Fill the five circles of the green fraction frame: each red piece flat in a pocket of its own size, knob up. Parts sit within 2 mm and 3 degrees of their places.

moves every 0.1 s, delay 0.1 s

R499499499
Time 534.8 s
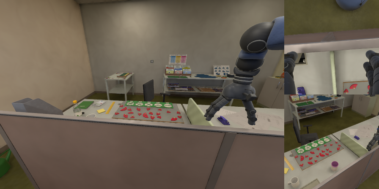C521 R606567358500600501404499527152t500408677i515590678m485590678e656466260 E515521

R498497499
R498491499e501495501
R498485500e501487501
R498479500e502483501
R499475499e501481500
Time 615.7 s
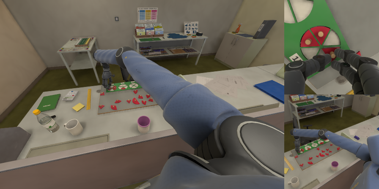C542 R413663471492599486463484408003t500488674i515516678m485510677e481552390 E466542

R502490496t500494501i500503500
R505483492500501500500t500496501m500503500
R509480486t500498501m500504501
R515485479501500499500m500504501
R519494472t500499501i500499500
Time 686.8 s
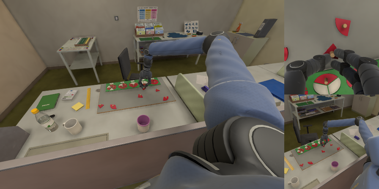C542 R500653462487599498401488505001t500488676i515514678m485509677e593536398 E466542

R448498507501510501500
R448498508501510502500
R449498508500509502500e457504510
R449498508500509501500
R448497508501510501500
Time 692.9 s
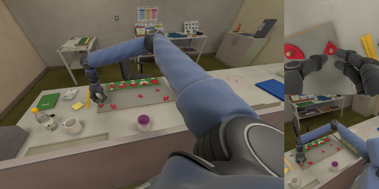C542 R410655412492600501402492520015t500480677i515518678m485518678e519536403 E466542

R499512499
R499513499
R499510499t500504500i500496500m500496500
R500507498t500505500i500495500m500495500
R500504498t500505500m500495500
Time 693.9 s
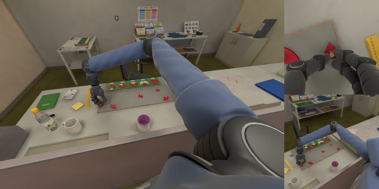C542 R409662412492600501402492520003t500486677i515513679m485509678e518540403 E466542

R500487499501499500500
R502478504501496500500e504487500
R506473511501494501500m500499500e508483500
R511480524501492501500e512488501
R516491535501490500500e512496502
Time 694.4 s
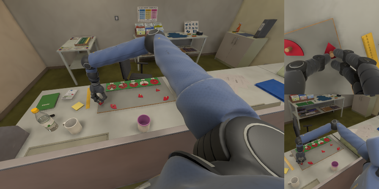C542 R411653416491600502401491513001t500487676i515513678m485509677e522533403 E466542

R518496542501490500500e513498502
R519499543501490501500e512499502
R520499542502490501500e512501502
R520497543502490501500e509500501
R519498542501490501500e505501501
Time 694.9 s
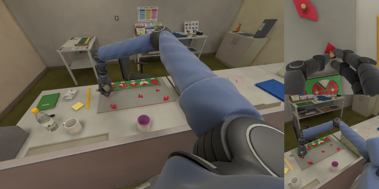C542 R422653439490599502401490493001t500487676i515513678m485508677e529532404 E466542

R519498543502490501500e503503501
R519498543502490501500e501503500
R520499543502490501500e498504500
R519497543502490501500e495503500
R519498543501490501500e491504499
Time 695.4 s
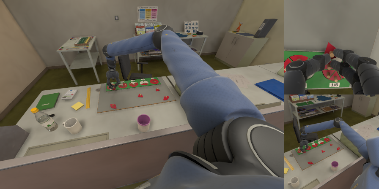C542 R433652465487599502405488473001t500487676i515513678m485508677e530531404 E466542

R519498541501490501500
R518498540502490501500
R513501531502491502500
R510505521502492501500
R505508510501495500500e490519501
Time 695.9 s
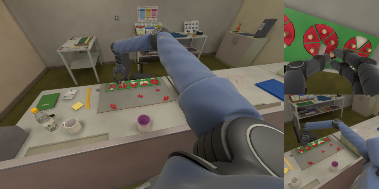C542 R442653485484599500412486455001t500487676i515513678m485508677e525535403 E466542

R501509501501498500500e493521501
R500506498
R500501498
hold
hold
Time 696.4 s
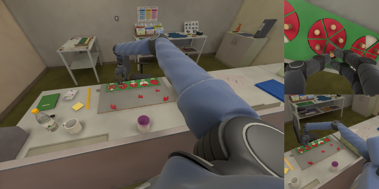C542 R443658487484599500413487452001t500487676i515513678m485508677e525540404 E466542

hold
hold
hold
R500498497
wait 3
R499501499501499500500
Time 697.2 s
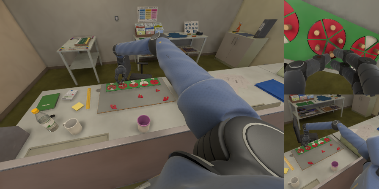C542 R443658487484599501413487452001t500487676i515513678m485508677e525540404 E466542

R498504499502499499500
R499504499
R500502498
R502501496
R503500495
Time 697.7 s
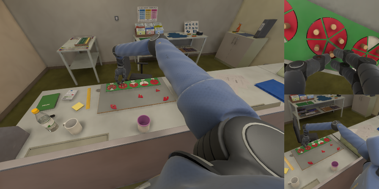C542 R443660487485599502414488451001t500487676i515513678m485508677e525541404 E466542

hold
R501500499t500502500
R499501499t500501500i500499500
R499500499t500499500i500501500m500501500
Rt500498499i500502500m500503500
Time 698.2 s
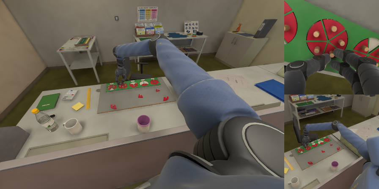C542 R443661487485599502414488451002t500487677i515514679m485508677e525541404 E466542

Rt500496500i500503500m500504500
R500493498t500495500i500504500m500505500
R500487497t500494500m500507500
R500481493500499500500t500497500m500506501
R499480485500498499500
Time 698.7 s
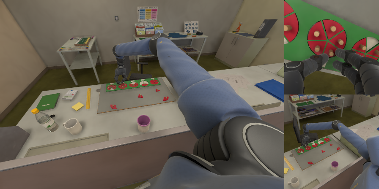C542 R443657485485599502414488451014t500480676i515518679m485516677e527538404 E466542

R497486472500498499500
R496495459499498499500m500501500
R497498454499498498500m500501500e515495501
R496498451498498498500e512493500
R495499450498498499500
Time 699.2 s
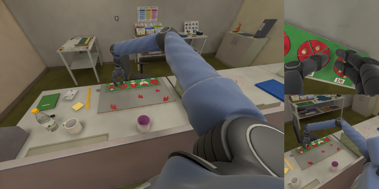C542 R441654465488599501415490448015t500480676i515518679m485518678e538532405 E466542

R495499450498498499500
R496498451499498498500
R496499450499497498500
R496499450498497499500e503498500
R496499450498498499500
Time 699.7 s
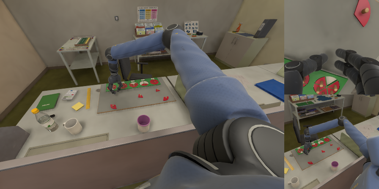C542 R439654437490599499418491444015t500480676i515518679m485518678e544530405 E466542

R496499451498498498500
R496500451498498498500
R495499454498498499500
R496500460499498499500e495501500
R498504473499498498500e492502500
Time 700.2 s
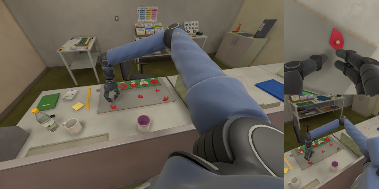C542 R436654412492600497419492441015t500480676i515518679m485518678e543529405 E466542

R499507485e494506501
R499505494e498506501
Re498502500
hold
hold
